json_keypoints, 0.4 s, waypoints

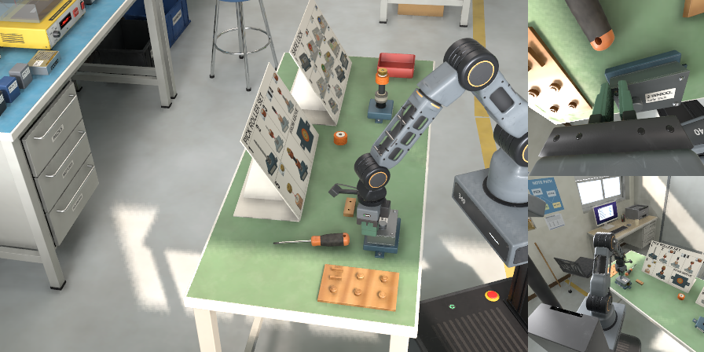R 477 6 886, -1 0 -100, -56 -83 1, 12. Base. Camera 1055 1266 2142, -19 -77 -61, -96 28 -5
{"arm": {"points": [478.7, 6.5, 1005.8, 486.0, 19.5, 885.6, 467.9, -7.0, 885.9]}, "base": [0.0, 0.0, 0.000]}

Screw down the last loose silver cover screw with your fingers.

{"arm": {"points": [478.6, 8.6, 1005.8, 472.6, 23.4, 885.8, 482.5, -7.1, 885.8]}, "base": [0.2, 0.0, 0.000]}
